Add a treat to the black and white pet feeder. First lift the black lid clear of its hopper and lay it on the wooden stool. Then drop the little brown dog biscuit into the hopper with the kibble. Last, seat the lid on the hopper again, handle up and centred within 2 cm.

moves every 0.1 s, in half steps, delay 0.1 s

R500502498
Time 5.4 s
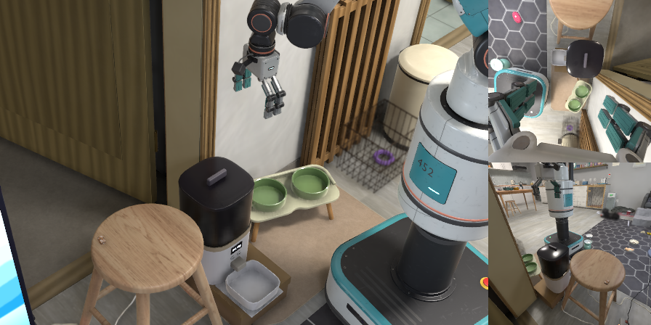C543 R523775605500600500443500582120e585626590

R500506498
R500516498e511506504
R500522498e513512503
R500516498e513506503
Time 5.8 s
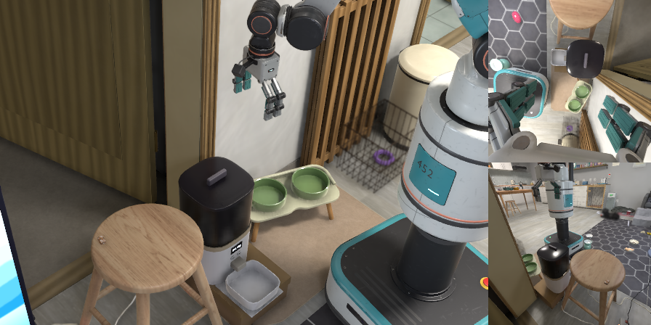C543 R523777605500600500443500582120e585627590

hold
hold
hold
hold
R491516498500500500488
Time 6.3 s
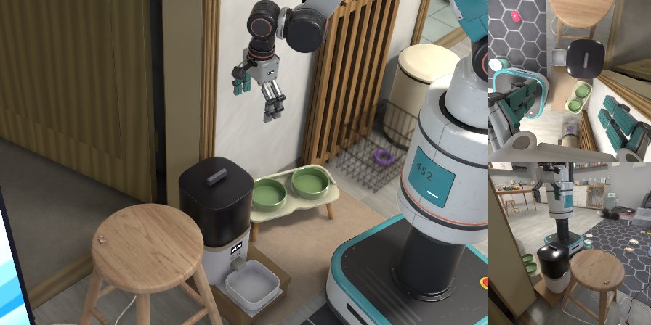C543 R523778605500600500443500582120e585629590

R482532502500500500475
R468552505500498500500
R460568506498496502466
R455580508497492505500
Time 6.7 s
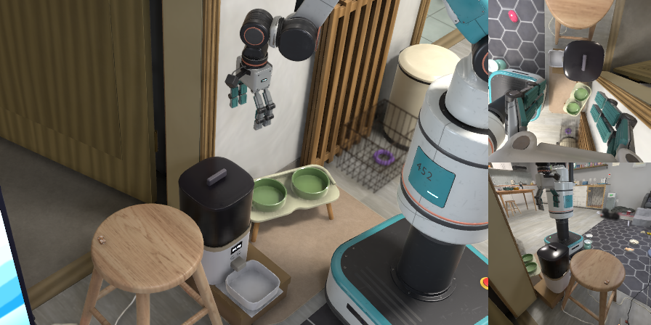C543 R518786606499600499442500581084e579635591

R455586508495490505489
R457592507495488505500
R459592509495486507486
R462592506495488507500
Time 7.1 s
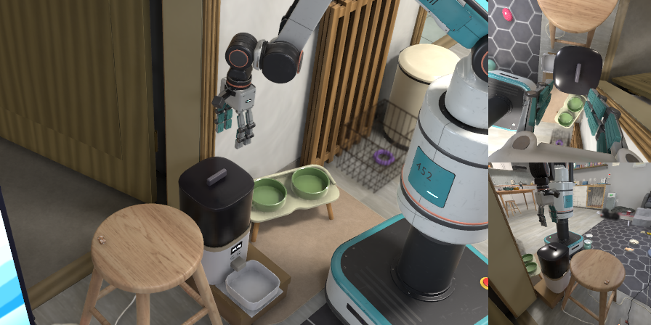C543 R508806608496600495435501576067e566652596

R468592505495488507486
R476584503497492505500
R486570503498496502500
R494550499
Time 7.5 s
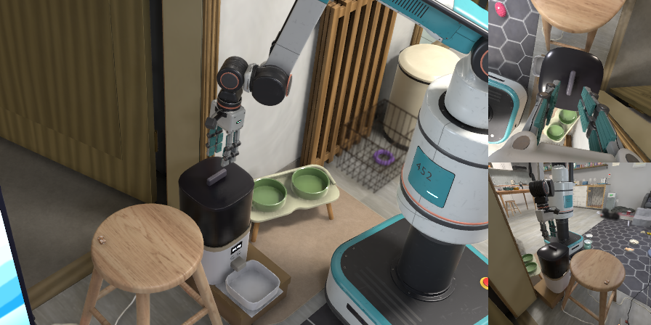C543 R502825610492599492429500571045e557670600

R498530498
R500514498
hold
hold
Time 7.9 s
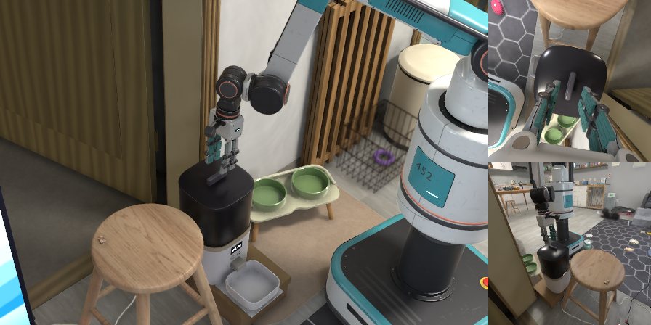C543 R501831610492599492429500571045e555677601

hold
hold
R498504498
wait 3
R500518498
R500534498
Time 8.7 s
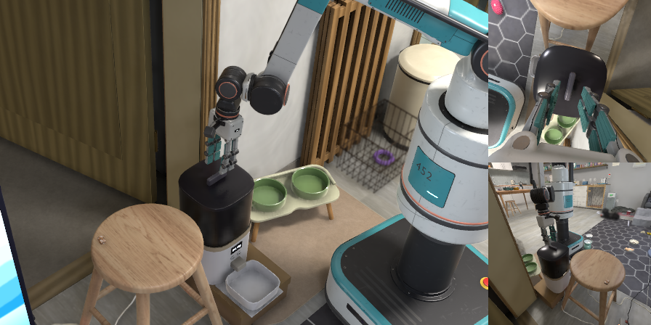C543 R501831610492599492429500571045e555678601

R500540498
R500536498
R500528498
R500520498
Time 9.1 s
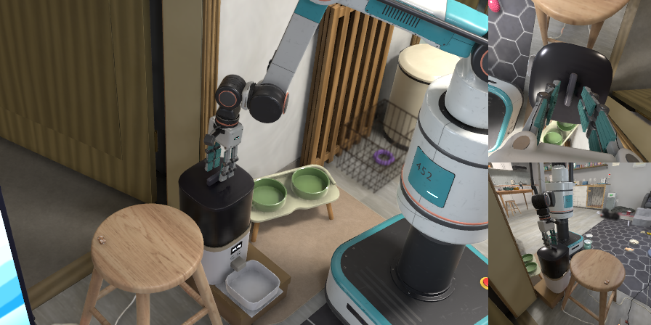C543 R501839610492599492429500571045e553685601

R500510500
R500504500
R500502498500500500460
R500502498500500500460
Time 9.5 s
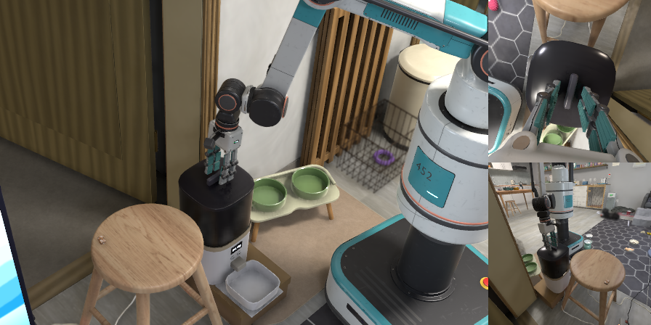C543 R501841610492599492429500571045e552687601

R500502498500500500460
R500502498500500500466
hold
hold
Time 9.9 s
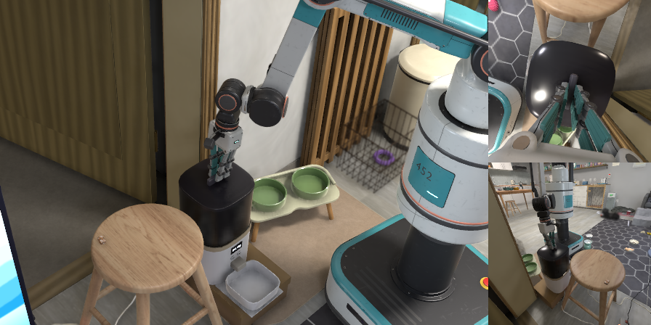C543 R501841610491599491429500571013e552687601

hold
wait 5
R500492500
R500480500
R497464497
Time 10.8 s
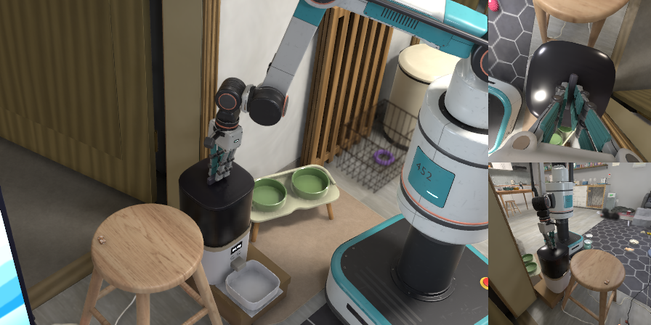C543 R501840610492599491429500570013e553686601

R494452489
R478452466500504500500
R460460439500508500500
R449476425500510500500
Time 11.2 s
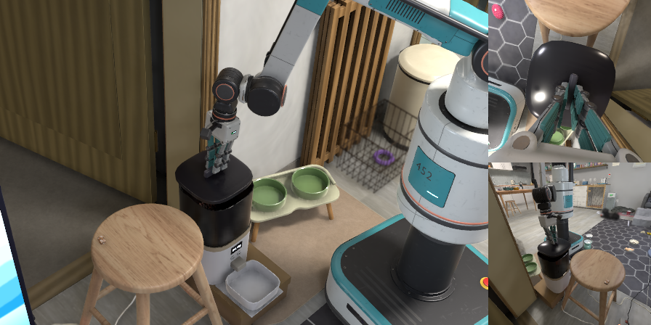C543 R498829605492599491431500572013e554677598

R446490420500512502500
R444498418500512502500
R444500418500512500500
R446502420500512500500
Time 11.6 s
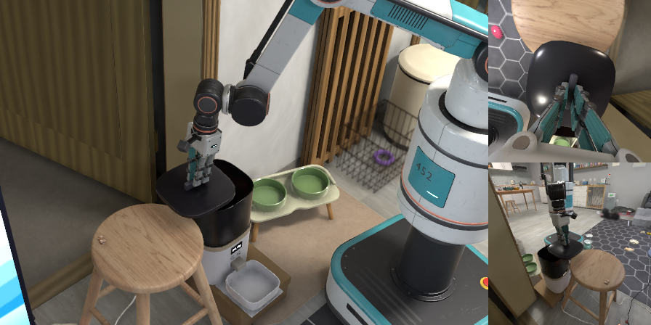C543 R485826587491599493437500578013e552677586

R446502420498512502500
R444504418498512502500
R446510420500512500500
R449518423500510500500
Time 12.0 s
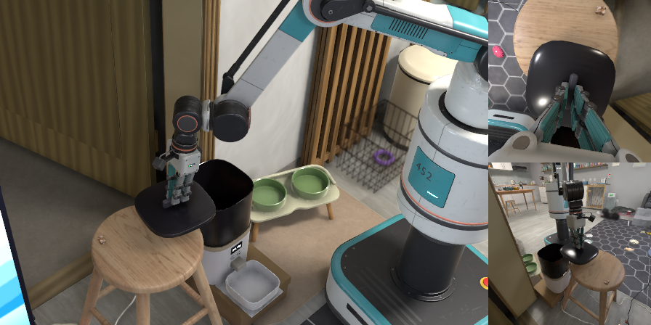C543 R473827569490599494445500584013e550682575

R452526430500506502500
R465532450
R480536472
R491530488
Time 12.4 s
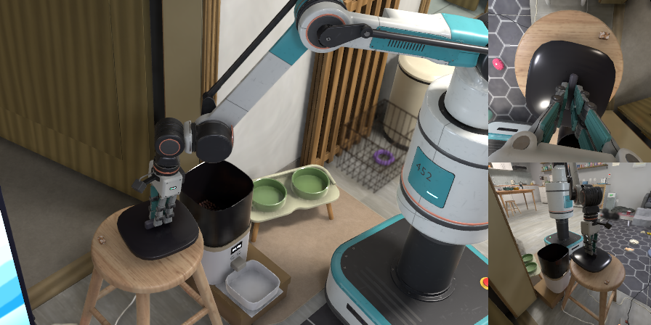C543 R464832556490599495449499586013e549692566

R499522494
R500518498
R500516500
R500510500
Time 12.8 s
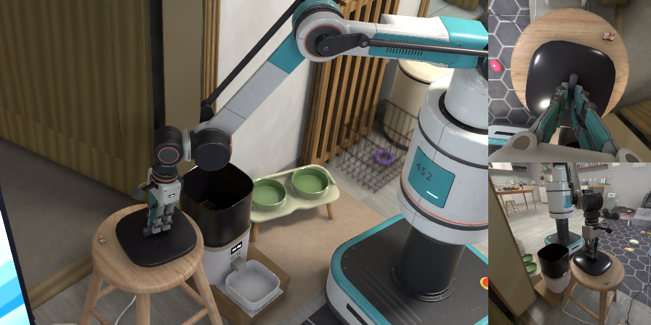C543 R463837555489599494449500586013e548697565

hold
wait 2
R500504498500502500500
hold
R500504498500500500500
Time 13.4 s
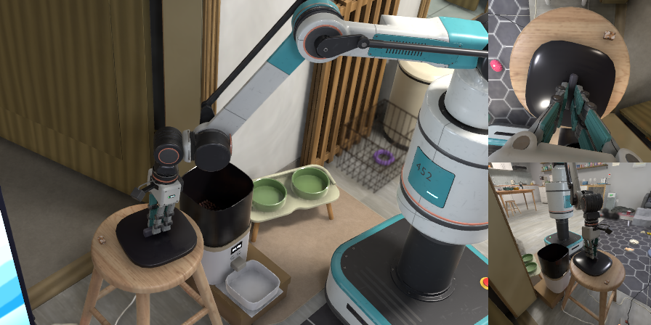C543 R464837555490599494449500586013e548698565

R500506498
R498510498
R500502498
hold
hold
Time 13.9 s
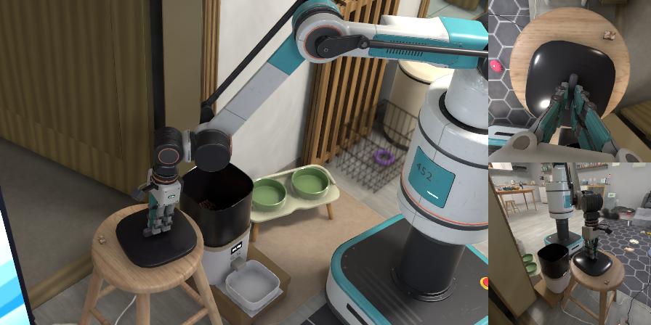C543 R464837555489599494449500586013e548698565

hold
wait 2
R498502500500500500517
R498504500
hold
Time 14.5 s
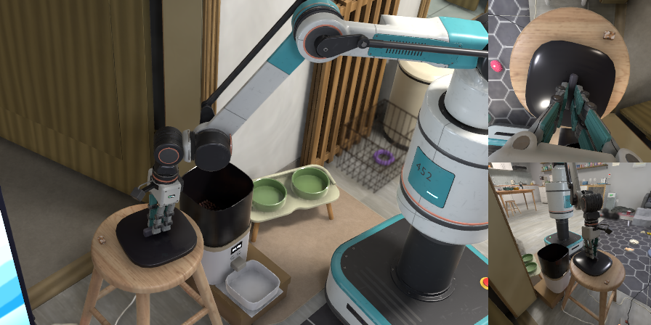C543 R463837555489599494449500586014e548698565

hold
R500502498
hold
hold
hold
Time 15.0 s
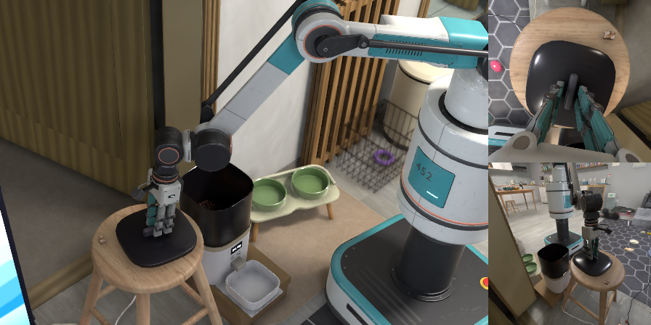C543 R463837555489599494449500586030e548698565

R500502498499500504500
R500502500496500509500
R502500502491500514500
R504500501488500519500
R504500501485500524500
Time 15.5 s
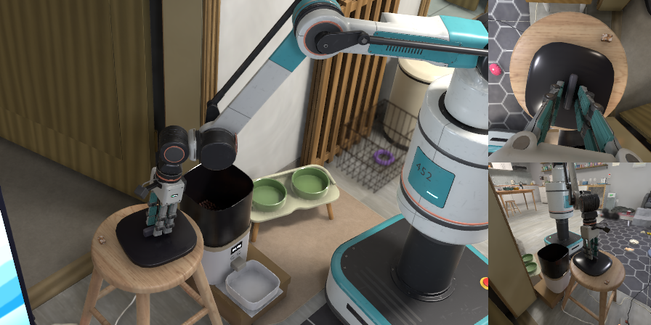C543 R464837555483598490449500586030e548695567

R504500501484500528500
R505500503484500528500
R507498503484500528500
R506500501485500526500
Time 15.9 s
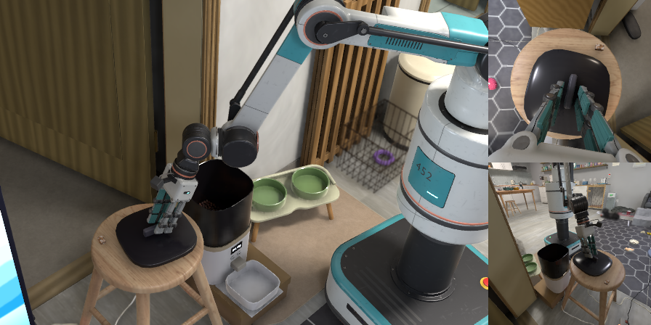C543 R465836556463591478449500586030e548692571

R504502501486500521500
R502502502491500516500
R502502502494500510500
R502504498497500505500
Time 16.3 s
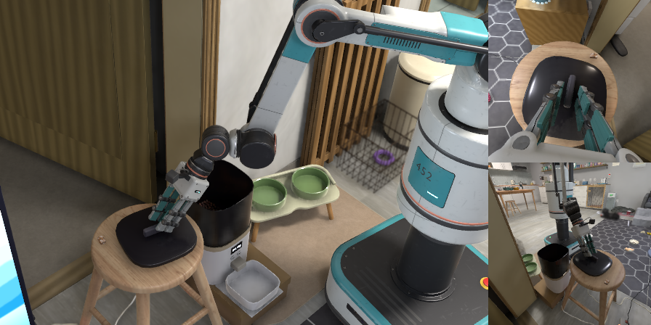C543 R466836556449580470449500586030e548694575

R500504498
hold
R500502500500500500470
hold
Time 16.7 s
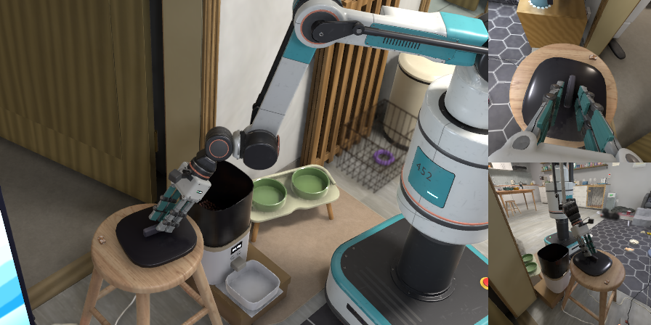C543 R466836556447579469449500586030e548695575

hold
hold
hold
hold
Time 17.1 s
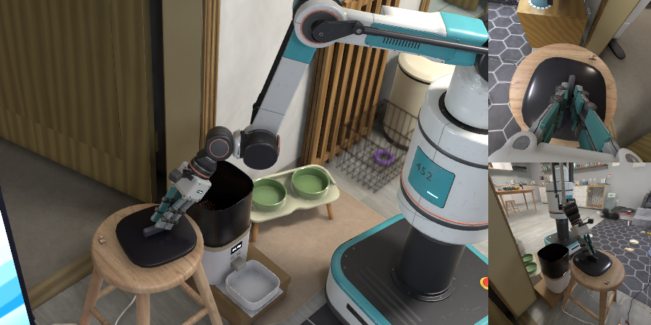C543 R466836557447579469449500586013e548695575

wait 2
R497500497502502498500
R497496495
R494486493503508493500
R490478492506514489500
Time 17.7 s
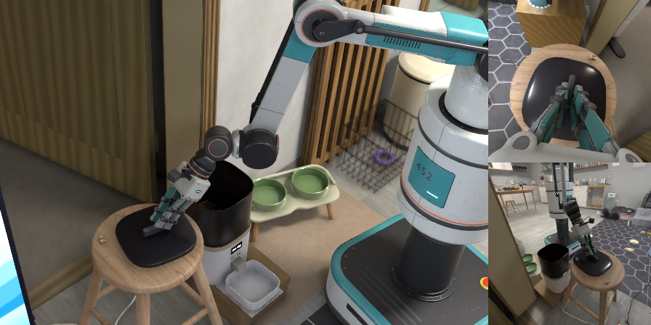C543 R466835556447580470451500587013e548694575

R485472489509518486500
R481468488508522482500
R477468487508524480500
R475468489508524480500
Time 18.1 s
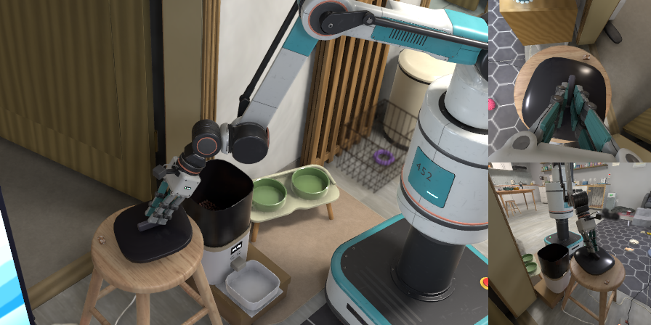C543 R462828554455588482465501594013e550686569

R476470493506522482500
R478476494505520485500
R483484496504514489500
R489492496503508493500
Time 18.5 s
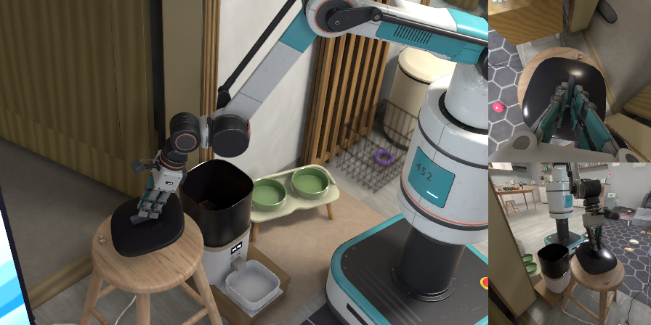C543 R457821553466594493480500598013e551681564

R494498499501504496500
hold
R500502498
hold
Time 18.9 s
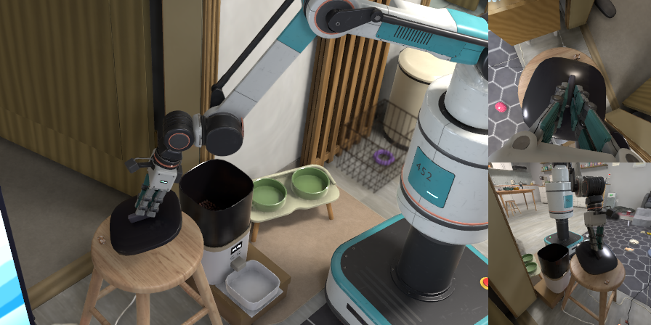C543 R456820553468595495483500599013e551681564

hold
hold
R500504500
R500506500
hold
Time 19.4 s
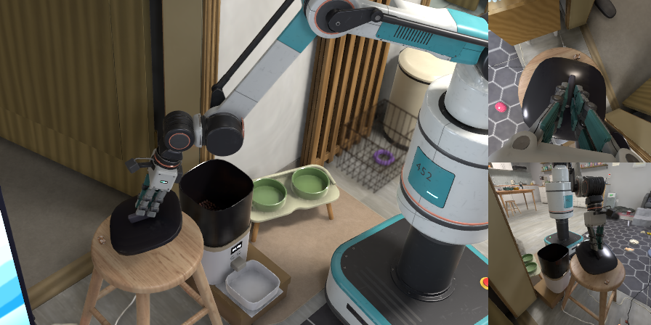C543 R456820553468595495483500599013e551681564

hold
hold
R493502497
R483502496
R470502494500502500500
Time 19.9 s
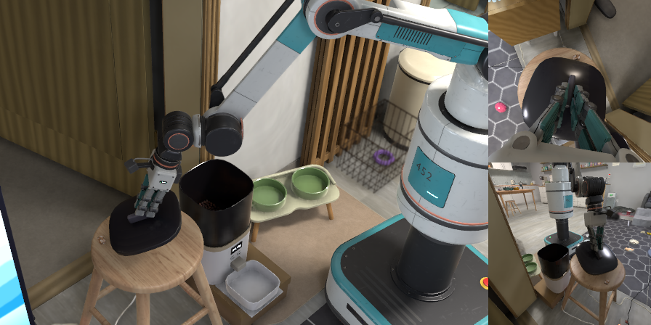C543 R455820553468595495483500599013e551682564

R459502492
R451504490500502502500
R445508489
R451512490500502500500
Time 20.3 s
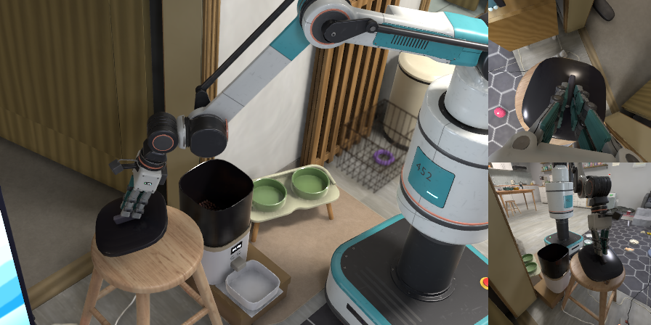C543 R446821551468595495484500599013e550687563

R461514492500504500500
R476518495498502502500
R489520496499502504500
R502520500
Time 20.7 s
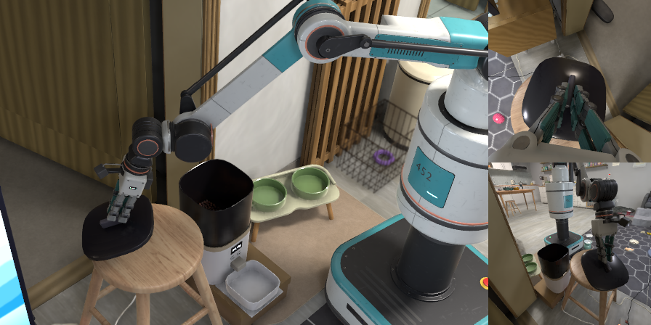C543 R439824550468594495486500599013e548696563

R510518500500500502500
R511514502500500500500
R509508502501500496500
R509502502502500491500
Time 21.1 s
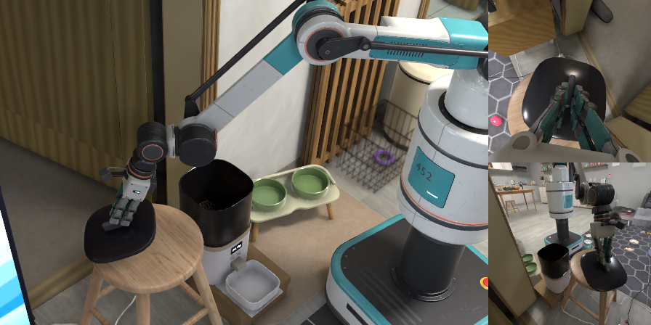C543 R440827550467594495487500599013e548697563

R511496502501498487500
R511494504501498485500
R513494505503498485500
R518494506503496485500
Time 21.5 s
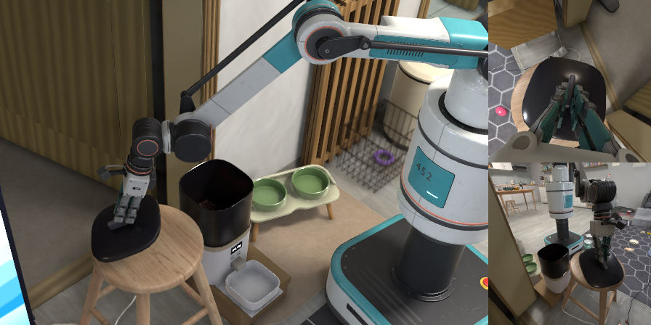C543 R443825551476597496485500599013e548697563

R520494506503496485500
R524494509503496487500
R528496508502496489500
R524498507501496494500
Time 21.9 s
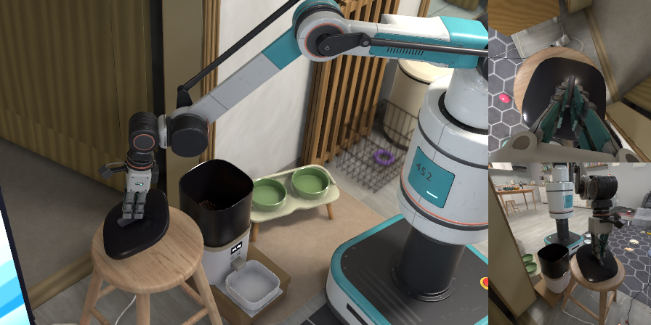C543 R448823553486599498482500598013e548696564

R517500504501496496500
R508502500
hold
R500502498
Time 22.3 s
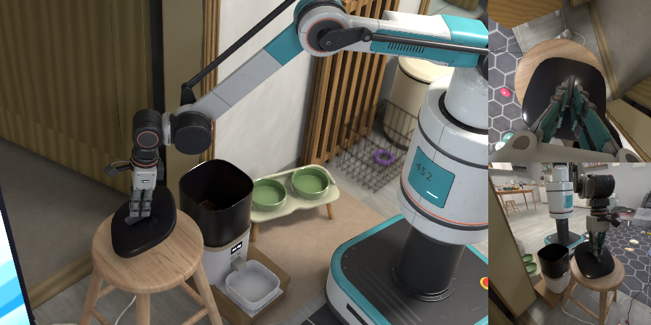C543 R452823554489599498480500598013e549693565

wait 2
R506502501
R513502503500498500500
R524502507500496498500
R533502509502494498500
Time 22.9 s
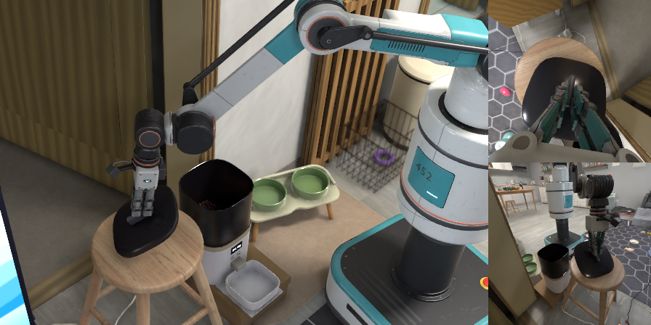C543 R453823555488599497480500598013e549692565

R541502512502492498500
R550502514502492498500
R554502515500490498500
R555502517500490498500
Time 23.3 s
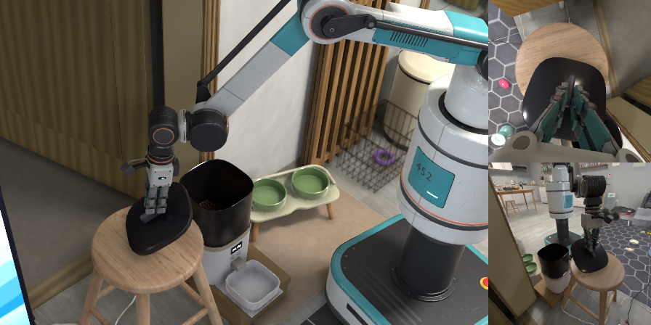C543 R462823558490599497474500597013e550685566

R555502517502490498500
R557502516502490498500
R554502515502490498500
R550500514502492498500
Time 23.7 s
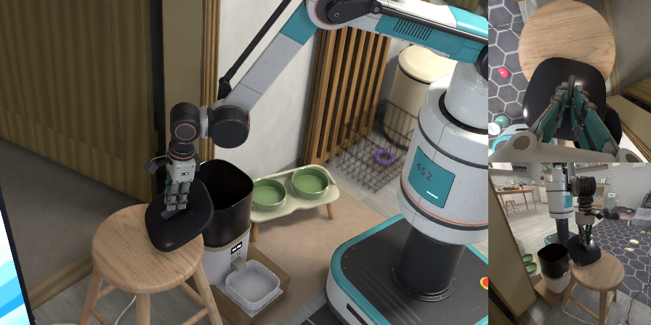C543 R475823562490599497466500594013e552678568

R545502511502492498500
R539502508500492498500
R530502508500494498500
R526502507
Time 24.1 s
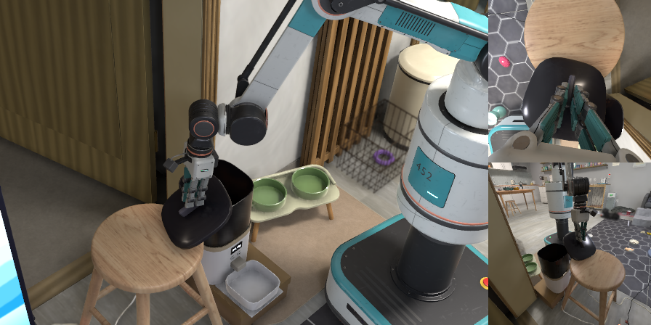C543 R486823565491600496460500592013e553674570

R519502504502498500500
R511502502
R504502499500498498500
hold
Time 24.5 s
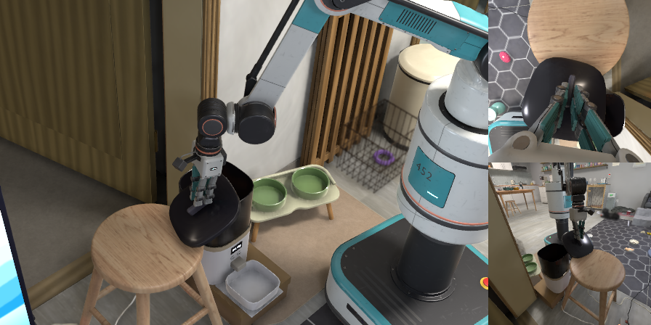C543 R490822566492600497459500591013e554672570

hold
hold
R494498493
R489496486500500502500
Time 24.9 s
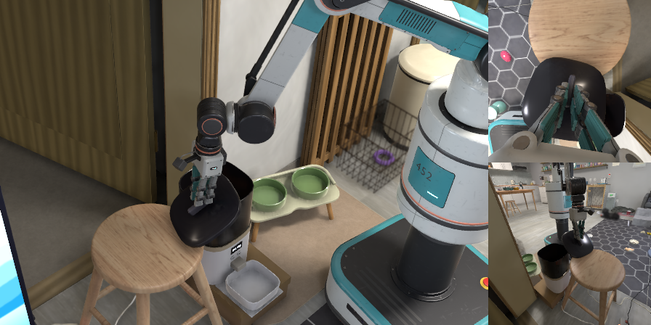C543 R490822566492600496458500591013e554672571

R483498477499496506500
R477500468496494511500
R471502459491492514500
R469504451490490519500
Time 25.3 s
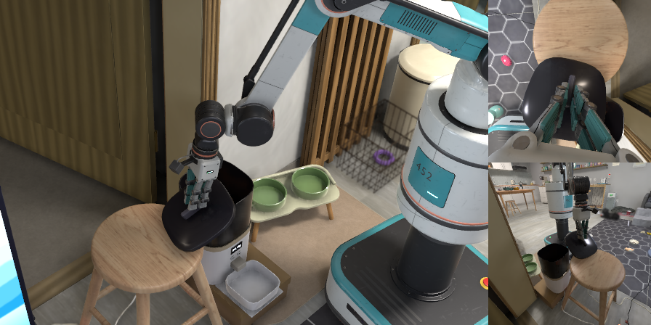C543 R486821560487599493455500589013e554672568

R468510447489490523500
R468514446487488525500
R468518446485488526500
R468524447483488526500
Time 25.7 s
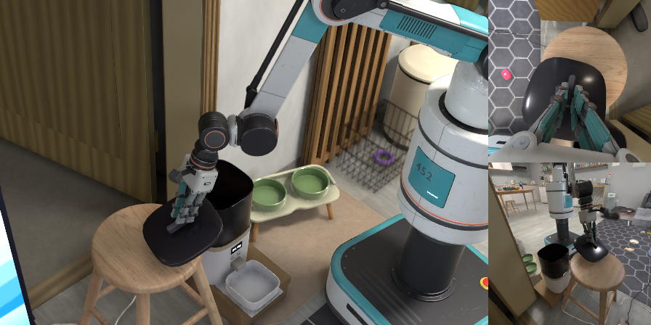C543 R479823549471594482448500585013e553675565

R471528451483488524500
R472528457484490522500
R478526464486490519500
R482526471487492517500
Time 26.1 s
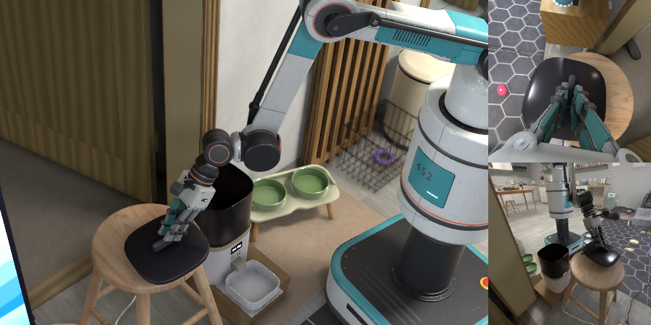C543 R472829539457585469441500580013e550684564

R488524482490496512500
R494522491495498507500
hold
R500506498
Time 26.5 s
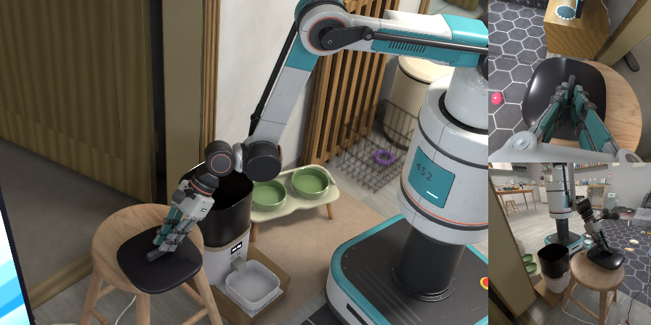C543 R470833535452579462438500579013e549692564

hold
hold
R500508498
R500512498498500500500
R500512498
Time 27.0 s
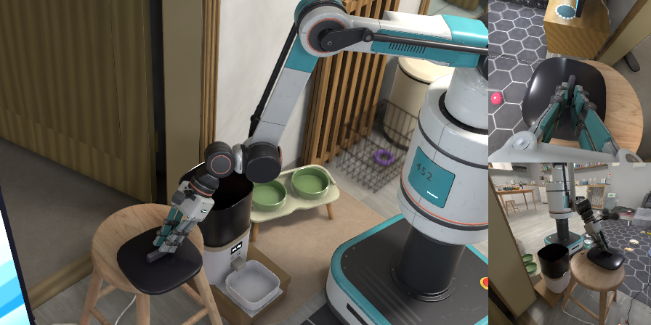C543 R470834535452579462438500579013e549693564

R500512498
R500510498
R500508500
R500506500
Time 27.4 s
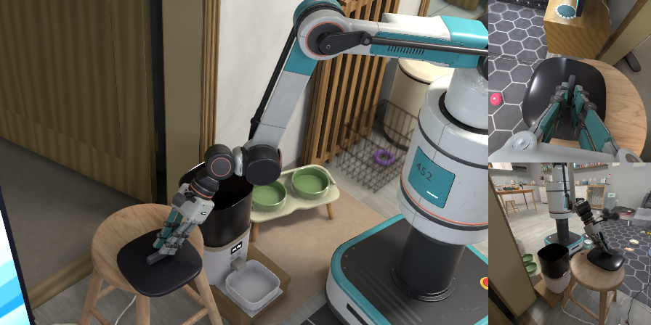C543 R470836535451578462438500579013e548695564

hold
hold
R500504498500500500500
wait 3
R500504498500500500527
hold
hold
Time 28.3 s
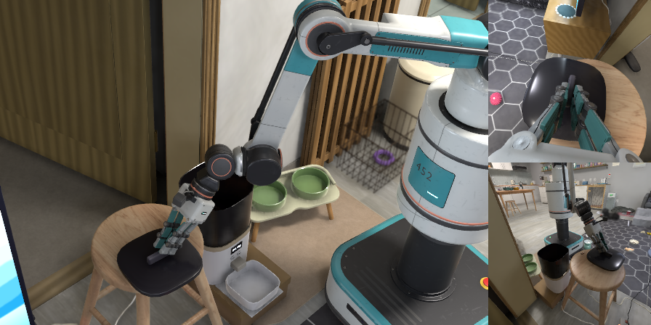C543 R470836535451579462438500579013e548695564

hold
hold
hold
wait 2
R500490498
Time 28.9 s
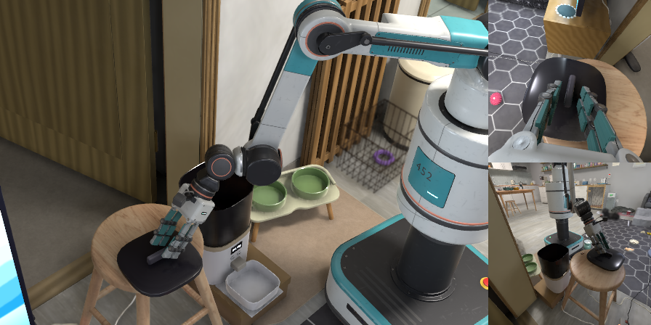C543 R470836535451578462438500579040e548695564

R500476500502500498500
R504470509505502493500
R510470520507506486500
R515482534512510479500
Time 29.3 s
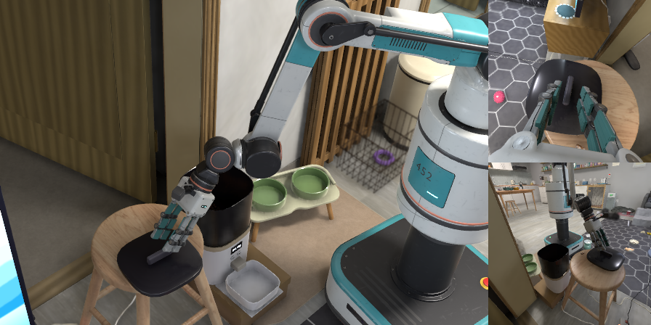C543 R471830537454581464439501579040e549690564

R521494542515510476500
R522500546517510474500
R524504546516512472500
R524506546516512472500
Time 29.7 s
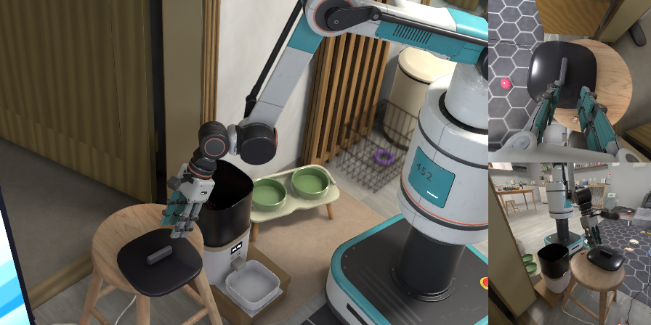C543 R476828547468592477446502584040e551682566

R523506548518512471500
R523510548518512471500
R522516544517512474500
R518524537515512476500
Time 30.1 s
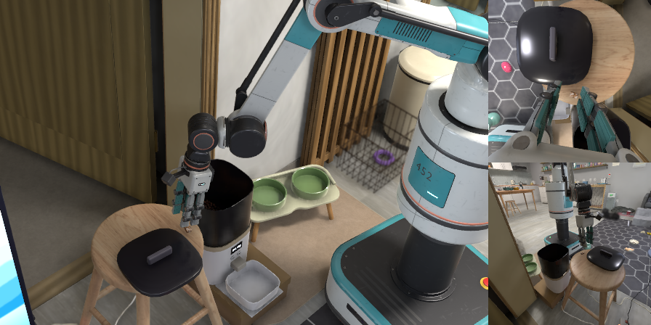C543 R481829558487599491455502589040e551680567

R515530530514510479500
R510530516509506486500
R503524503
R500514498502500498500
